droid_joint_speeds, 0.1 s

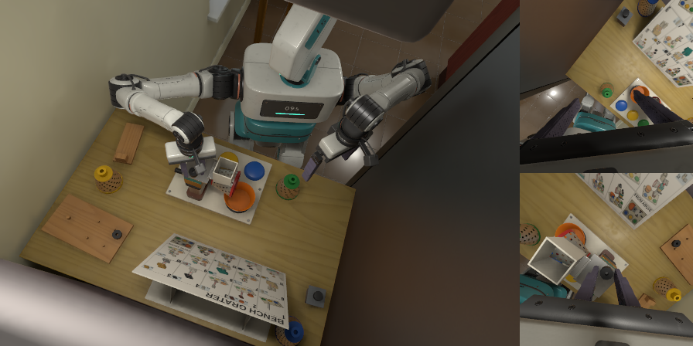R joints 125 64 -90 109 -64 113 -142, 364 -313 205, 0 0 -100, 21 -98 0, 38. L joints 151 8 -117 63 -30 107 -101, 400 60 359, 0 0 -100, 50 -87 0, 128. Torso joints 330. Base. Camera 790 -242 1171, -40 13 -91, 2 99 13

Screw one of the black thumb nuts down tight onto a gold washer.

[-0.02, 0.01, 0.06, 0.00, 0.02, 0.00, -0.27, 0.84, 0.01, 0.01, 0.00, 0.01, 0.00, 0.00, 0.00, 0.00, 0.000, 0.000, 0.000, 0.00]
